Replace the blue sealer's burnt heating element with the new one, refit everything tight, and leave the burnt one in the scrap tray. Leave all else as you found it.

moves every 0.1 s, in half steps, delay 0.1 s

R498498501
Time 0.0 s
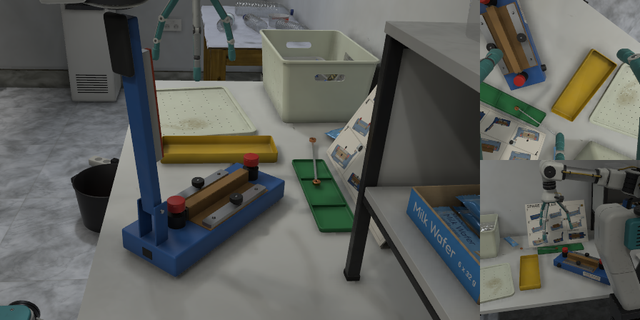C527 R477574503500600500489500599175t500404700i583548700m417548700e456517414

R500492474t500506500i495497500m505497500
R506482434t500512500i490494500m510494500e510478436
R511474393t500511500i490494500m510494500e511464393
R515468369t500511500i491495500m509495500e508464373
R515466362t500511500i490495500m510495500e503476369
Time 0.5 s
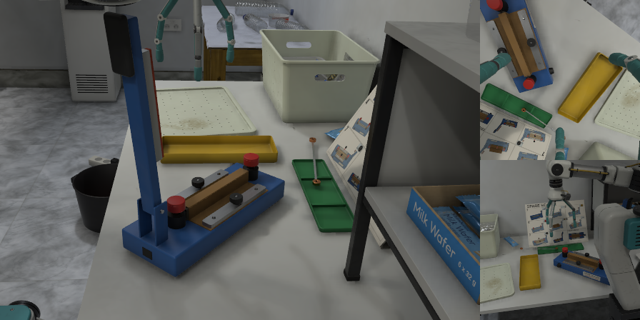C527 R478572493500600500489500599154t500417700i572541700m428541700e457515406

R513466363t500511500i491495500m509495500e496488374
R512472390t500511500i491495500m509495500e492490398
R506482431t500511500i491494500m509494500e494496438
Rt500511500i491494500m509494500
R498496494t500511500i490494500m510494500
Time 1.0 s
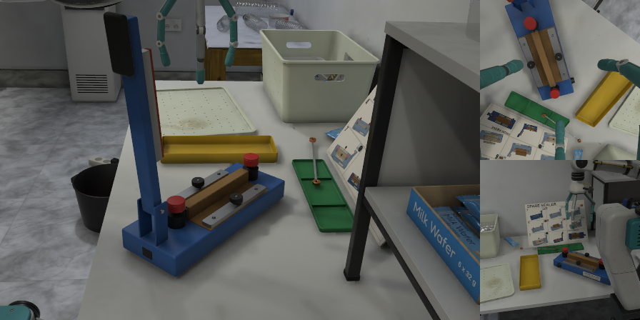C527 R481567470500600501489499599117t500436700i557533700m443533700e457511384

Rt500511500i490495500m510495500
Rt500511500i490495500m510495500
Rt500512500i490494500m510494500
Rt500512500i490494500m510494500
R497498503t500512500i490494500m510494500
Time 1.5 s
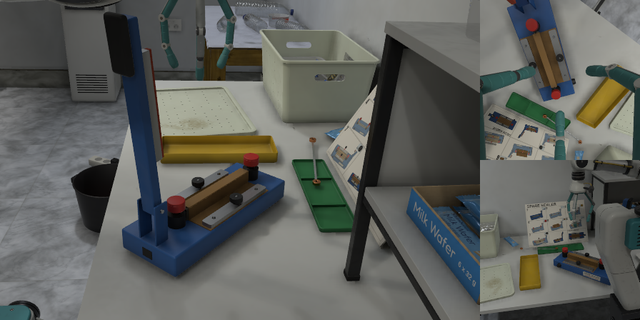C527 R481567470500600500489500599080t500455700i541524700m459524700e457511383

R497496503t500512500i489494500m511494500
Rt500513500i489494500m511494500
Rt500506500i489494500m511494500
Rt500506500i495497500m505497500
R497498503t500501500
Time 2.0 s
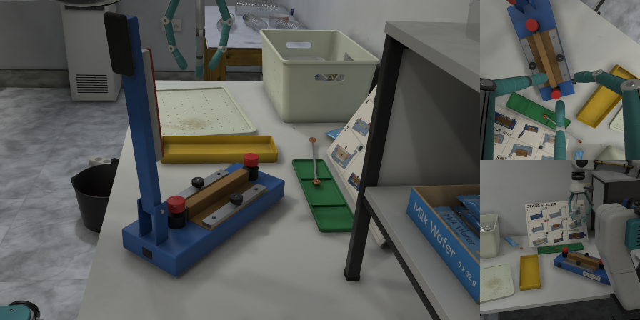C527 R481566470500600500489500599043t500472700i524514700m476514700e457511383

Rt500511498i489494497m511494497
Rt500503499i497498499m503498499
R497498500t500508498i489494497m511494497
R496498498t500495501i504502501m496502501
B501501501
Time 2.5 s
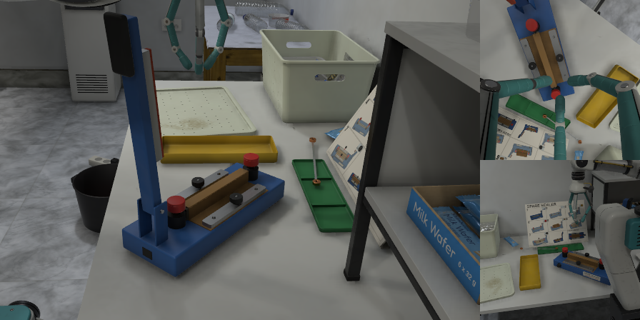C527 R480566470500600500489500599022t500482698i515509697m485509697e457511383

R496498495 B501502501
R496498495 B501503501
R495498494 B501503501
R495498491 B501503501
R497498490500502500500 B501504502
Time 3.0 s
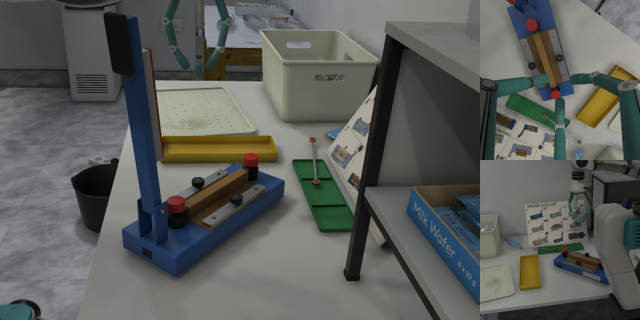C527 R480566470500600500489500599035t500475699i521512699m479512699e457511383

R496498485 B502504502
R494498487 B502505502
R495498484 B502505502
R495498481 B502506502
R494496479 B503506503
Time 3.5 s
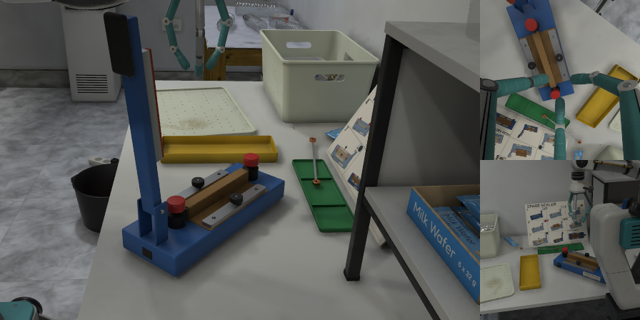C527 R480567470500600500489500599035t500475699i521512699m479512699e458511383

R495498478500502500500 B503506503
R494498477 B503506503
R493498475 B503507503
R491498473500502500500 B503508504
R493498472 B503509504
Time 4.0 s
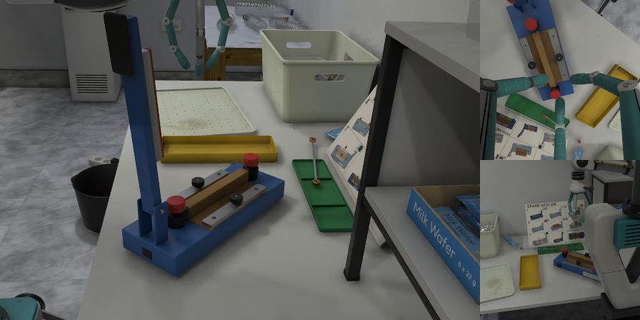C527 R481566470500600500488500599035t500475699i521512699m479512699e459512383

R492498471 B504509504
R493498469499502498500 B504509504
R494498467 B504509504
R492498465500504500500 B504510504
R491498463 B504510504
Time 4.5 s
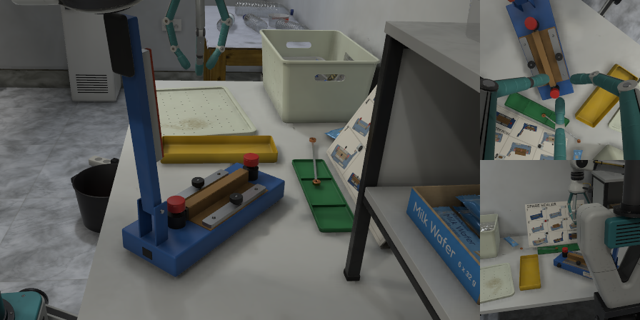C527 R481566471500600500488500599035t500475699i521512699m479512699e459512384

R491498461498504501500 B504511505
R491498461 B505511505
R490498459 B505512505
R490498459500502500500 B505512505
R490498456500502500500 B505512506
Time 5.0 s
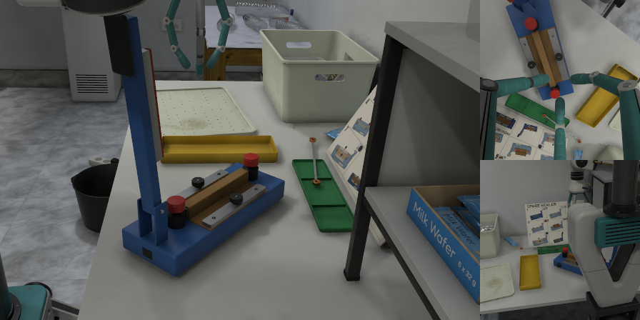C527 R481567471500600500489500599035t500475699i521512699m479512699e460513384

R489496455500504500500 B505512506
R491498454e480496449 B505513506
R489498452e479498448 B506513506
R489496452500504500500 B506513506
R489498452 B506514506
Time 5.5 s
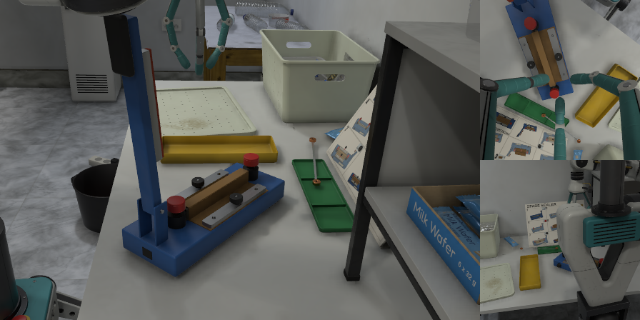C527 R481566471500600500488500599035t500475699i521512699m479512699e460513384

R491498448500504500500 B506514506
R489498448 B506514506
R489498448497504500500 B506515506
R489498445 B506515507
R487498446498504501500 B506515507
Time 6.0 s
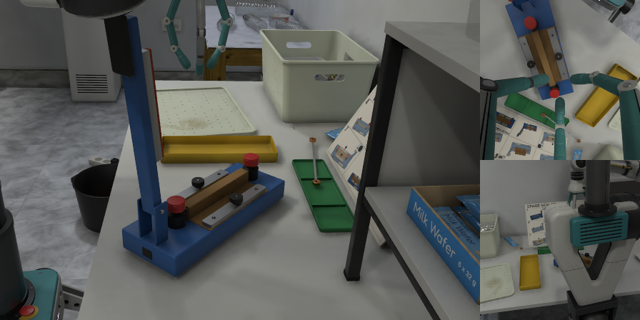C527 R481567471500600500489500599035t500475699i521512699m479512699e459513385

R489498445500504500500 B506515507
R488498440500504500500 B506516507
R489496442500504500500 B507516507
R489498442 B507516507
R489498442500504500500 B507516507
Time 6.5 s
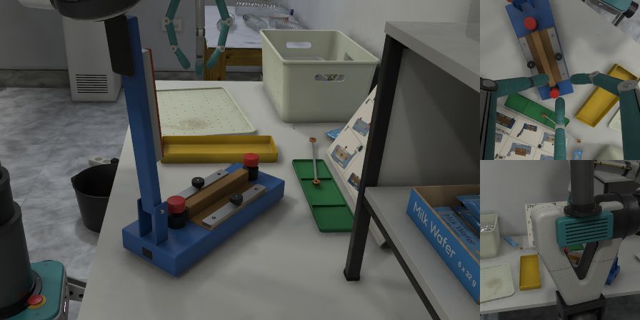C527 R481566472500600500489500599035t500475699i521512699m479512699e457514386

R486498442 B507517507
R487496439500504500500 B507517507
R487498439498504501500 B507517508
R487498439498504501500 B507517508
R485498437 B507517508
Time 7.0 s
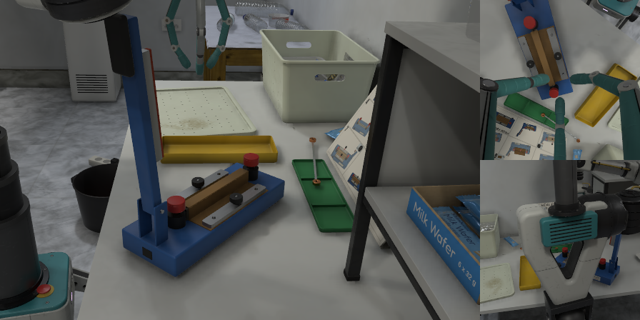C527 R481566472500600500488500599035t500475699i521512699m479512699e454515387

R488498438499504498500 B507517507
R487498436499504498500e446496446 B507517508
R487498436500506500500 B507517508
R487498436 B507517508
R487496436500504500500 B507518507
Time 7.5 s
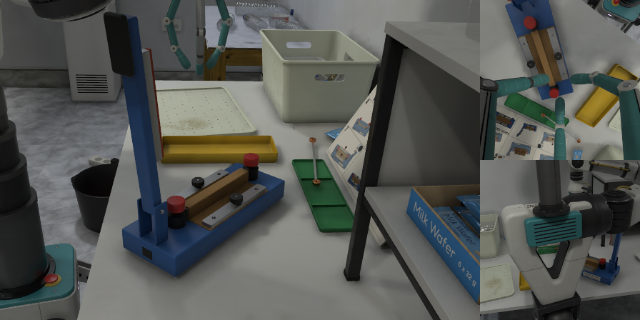C527 R481567472500600500489500599035t500475699i521512699m479512699e449515389

R487496436500504500500 B507518507
R487496436 B507518508
R487496436498504501500 B508517508
R488498435497504500500 B508517508
R487498436497504500500 B507517508
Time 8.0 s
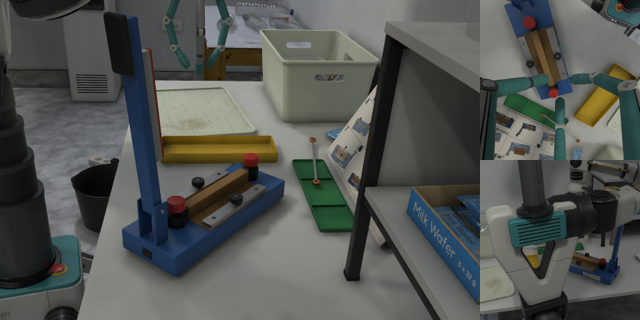C527 R481566472500600500488500599035t500475699i521512699m479512699e442516392

R486498434499504498500 B507518508
R484496436500504500500 B507518508
R487498436500504500500 B507518508
R488498438500504500500 B507517508
R487498436500504500500 B507517507
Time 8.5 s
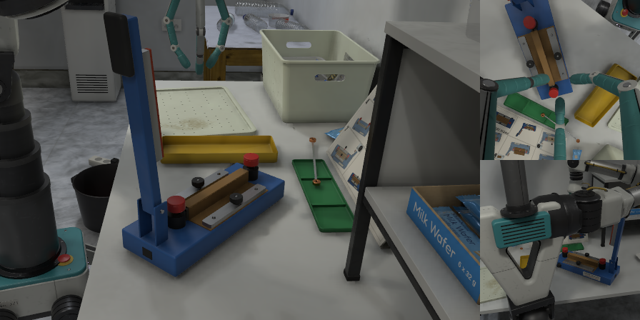C527 R480567472500600500488500599035t500475699i521512699m479512699e435517396

R487498436500504500500 B507517507
R487498436498504501500 B507517508
R487496439498504501500 B507517508
R487496439497504500500 B507517507
R487496439499504498500 B507517507
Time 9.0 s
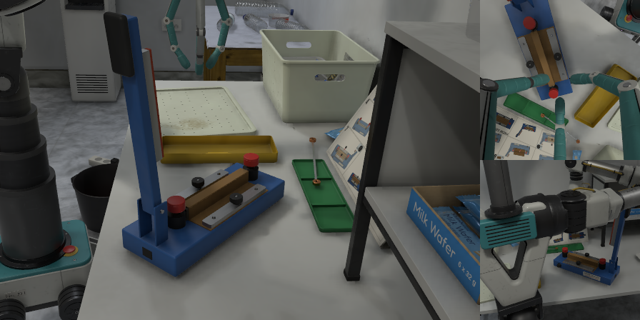C527 R480567472499600500488500599035t500475699i521512699m479512699e428517401

R487496439499504498500 B507516507
R488498440500504500500 B507516508
R489498439500504500500 B507516508
R488498440500504500500 B507516507
R488496443500504500500e445506483 B506516507
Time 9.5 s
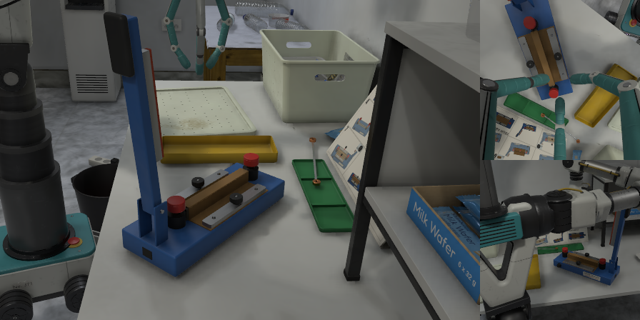C527 R481567472500600500488500599035t500475699i521512699m479512699e420517408

R486496442500504500500e446510484 B506516507
R488498443500504500500e447508486 B506516507
R489498445499504498500 B507515506
R489498445499504498500 B506514506
R489498445 B506514506
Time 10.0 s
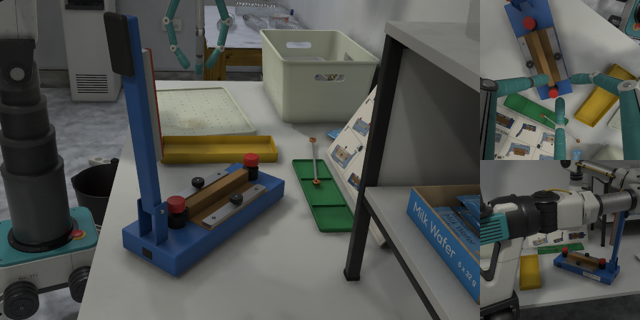C527 R480567472500600500489500599035t500475699i521512699m479512699e413518415

R489498445500504500500 B506514507
R490496449 B506514507
R489496452498504501500 B506514506
R488496450 B506514506
R489496452 B505513506
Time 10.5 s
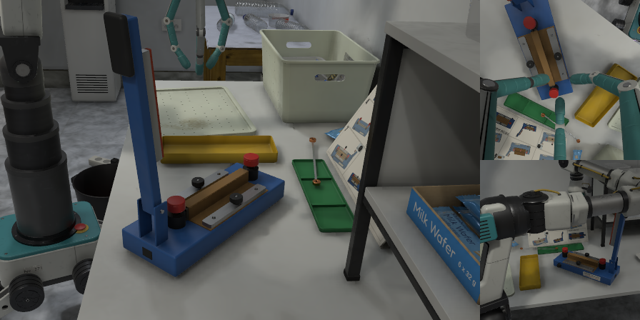C527 R480567472500600500489500599035t500475699i521512699m479512699e407518422

R491498454499504498500 B505513506
R488498453e466506496 B505512505
R489498455e469510497 B505512505
R489496458500502500500 B505512505
R492498458500502500500 B505512505
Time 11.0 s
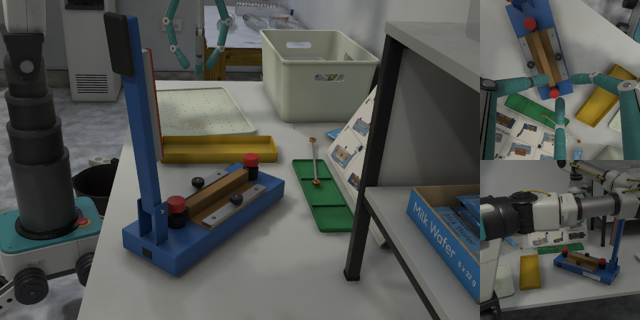C527 R480567472500600500489500599035t500475699i521512699m479512699e403519429

R491496461500504500500 B505511505
R491498461 B504510505
R491498461 B504510505
R491498463500502500500 B504510504
R491496466 B504509504
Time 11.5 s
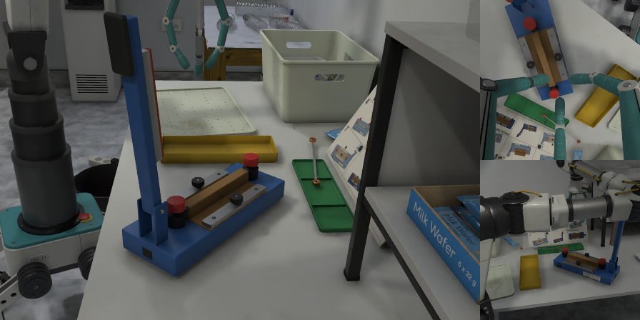C527 R480567472500600500489500599035t500475699i521512699m479512699e400520435

R493496469500502500500 B504509504
R493496469 B504508504
R493498469500502500500 B503508503
R493498472 B503507503
R493498472499502498500 B503507503
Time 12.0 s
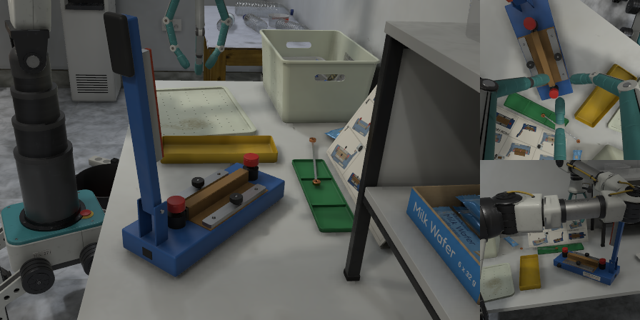C527 R480567472500600500488499599035t500475699i521512699m479512699e397519440

R494496477 B503507503
R495498478 B502507503
R494496479500502500500 B502506503
R493496482e492506499 B502505503
R496498483e494510499 B502505502
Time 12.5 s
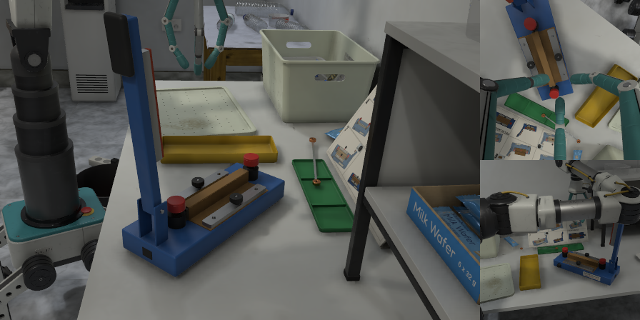C527 R480566471500600500488500599035t500475699i521512699m479512699e395519444

R496498483500502500500e494506499 B502504502
R496498485e498502501 B502504502
R496498488 B502503502
R495498491 B501503501
R497496493 B501503501
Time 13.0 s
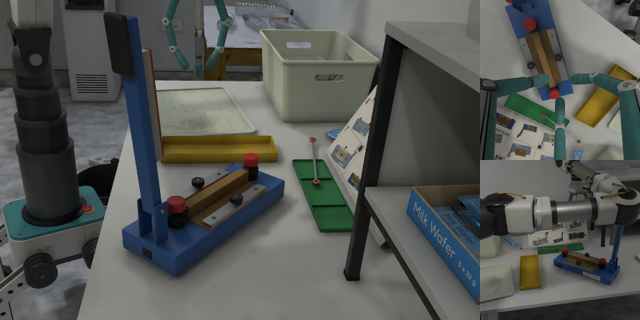C527 R480567471500600500489500599035t500475699i521512699m479512699e395520447

R497496493
B501501500
R499498498
R497498497
hold
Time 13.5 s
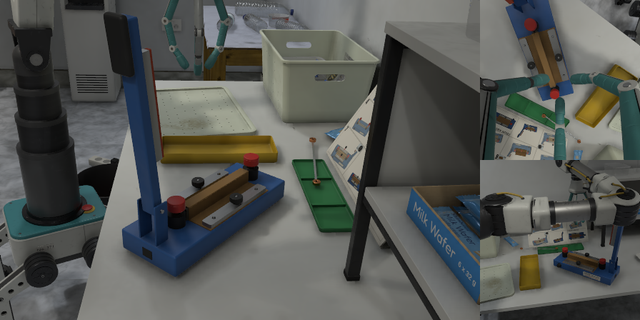C527 R480567471500600500489500599035t500475699i521512699m479512699e394520448

hold
hold
R498522501500516500500e490484500
R498544501500530500500t500506498i494496498m506496498e482476499
R498566501500544500500t500502500i499500500m501500500e480470501
R498572501499548498500t500506498i493496498m507496498e486480501
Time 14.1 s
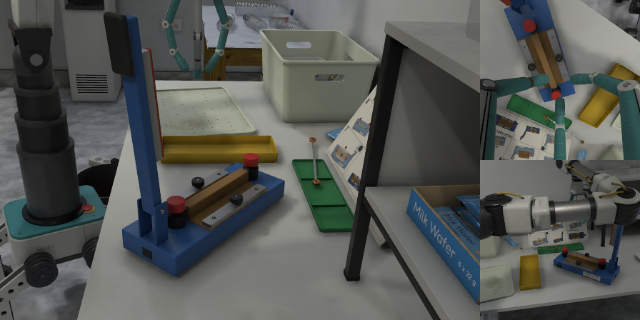C527 R480569470500600500495500600032t500477699i519511699m481511699e393519447

R498574501499550498500t500498501i502502501m498502501e487492500
R498574501499550498500e496500501
R498574501500550500500i504502502m496502502e497504500
R498576501500550500500
R498574501500548500500
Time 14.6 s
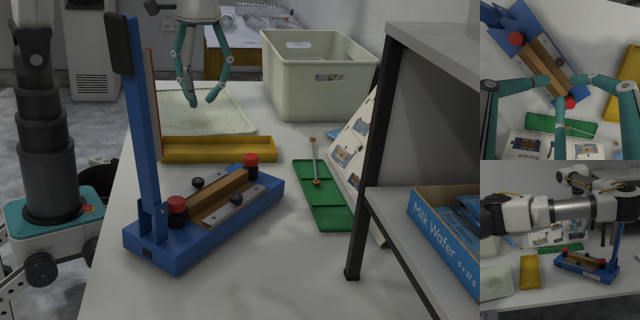C527 R480584470500600500528500596032t500477699i519511699m481511699e390516448

R498574501500548500500
R498574501500548497500
R498574501500550497500e508508501
R498576501499550498500e513512500
R498574501500550500500
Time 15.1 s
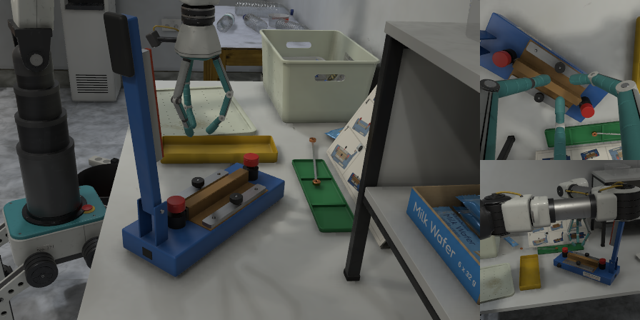C527 R480599470500600500558500582032t500477699i520511700m480511700e391516448

R501574502500550500500
R501574502502550499500
R500574500499550498500e521512501
R498570501499548498500
R498550501499534498500
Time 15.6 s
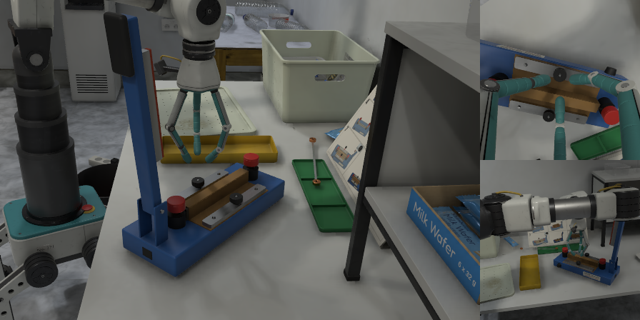C527 R480614470500600500582500558032t500477699i520511700m480511700e394518448

R498528501
hold
hold
hold
hold
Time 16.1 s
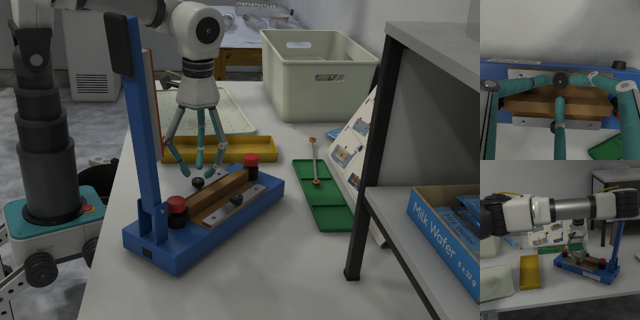C527 R480621470500600500589500545032t500477699i520511700m480511700e395519448

hold
hold
R500496503
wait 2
R500514503
R498528504500502500500
R498538504
R498534501
R498522501
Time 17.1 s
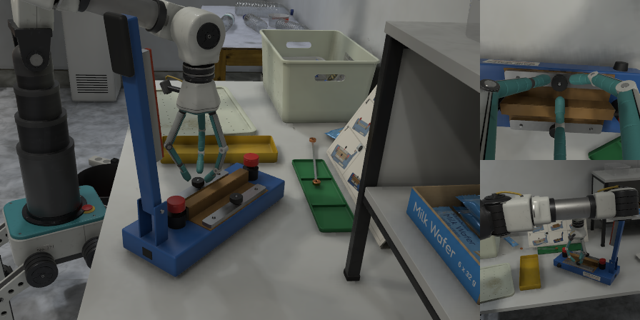C527 R481625470500600500590500544032t500477699i520511700m480511700e397519448

hold
hold
hold
hold
Rt500505500i495497500m505497500
hold
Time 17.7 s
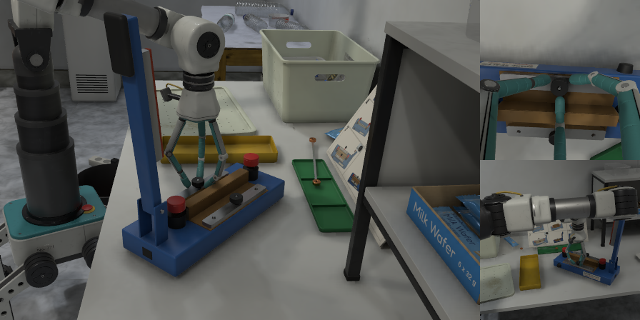C527 R481628470500600500590500544032t500478699i519511700m481511700e398519448

Rt500505500i495497500m505497500
Rt500499500i495497500m505497500
Rt500502499i498499499m502499499
Rt500507498i492495497m508495497
Rt500513496i486492494m514492494
Rt500515496i482490493m518489493
R500498503500494500500
R500496503500482500500t500513496e506506501
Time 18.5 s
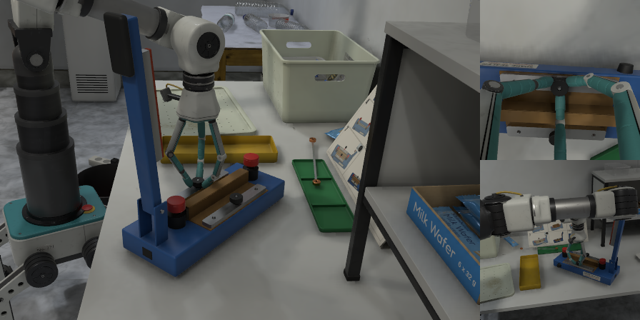C527 R481628470500600500590500544020t500483699i514508699m486508699e398519448

R500496503500454500500
R498496501500414500500e506498501
R498496501500380500500
R498496501500358500500e511490501
R498496501500352500500i485489493m518492493
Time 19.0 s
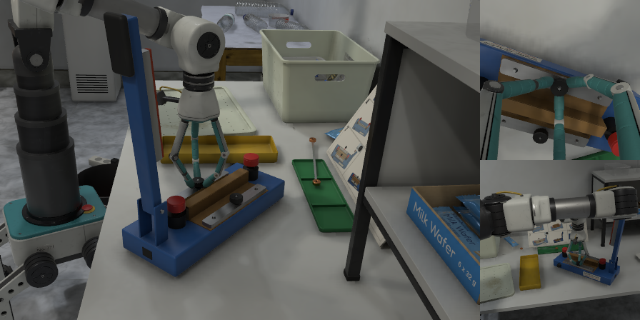C527 R481628470500600500568500574019t500483699i513509699m486507699e398518448

R500496503500348500500e511492501
R500496503500348500500
R500496503500348500500e508492501
R500496503500348500500
R500496503500348500500e508492501
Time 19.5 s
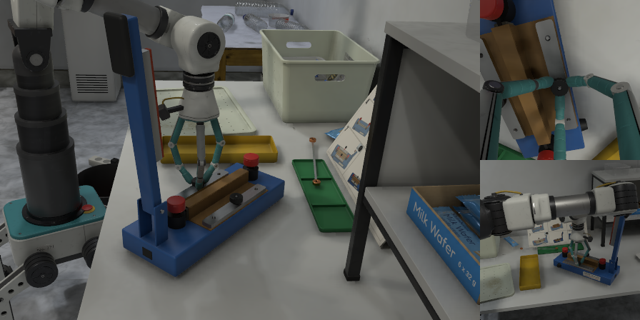C527 R480628470500600500473500596019t500483699i514508699m486508699e400516448

R500496503500346500500
R500496503502346499500e506494501
R500496503502346499500i483488493
R500496503500348500500e506494501
R500496503499372498500
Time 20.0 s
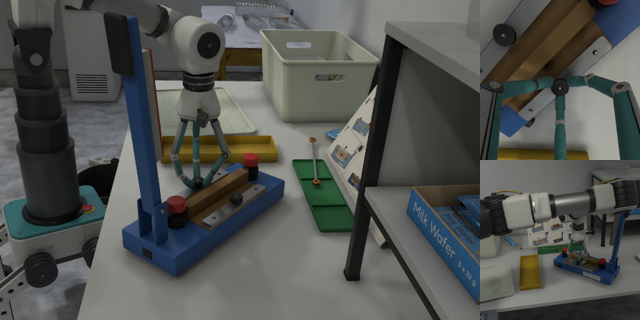C527 R480628470500600500404500527019t500484699i514508699m487508699e400513448

R500496503499416498500
hold
hold
hold
hold
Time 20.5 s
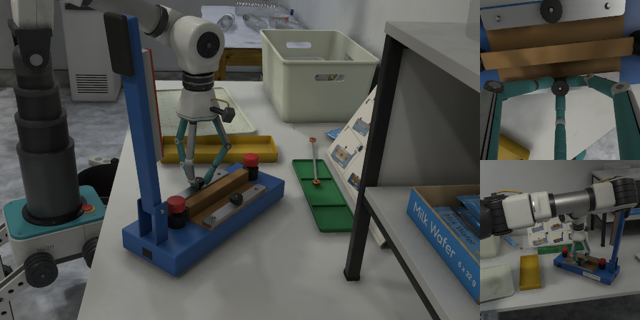C527 R480628470500600500404500470019t500484699i514508699m487509699e401512448

R500496503500504500500t500509497i487491495m513492495
R500498503500514500500t500503499i495497498m504497498
R500498503500552500500t500499500i501500500m499500500
R500498503500594500500i501500500m499500500e502510499
R500496503500628500500t500498500i501500500m499500500
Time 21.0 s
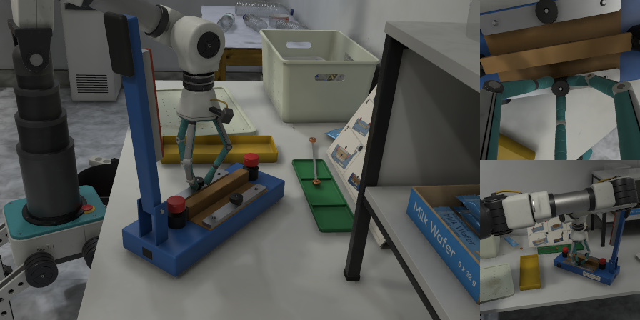C527 R481628470500600500401500483023t500483699i516509700m485510699e401512448

R498498501500644500500t500497500i501501500m498501500e496518498
R497498503500648500500i501502500
R497498503500650500500t500499500i501502499e493518498
R497496503500650500500m499501500
R497496500500650500500t500499500i501500500m498500500e496516498
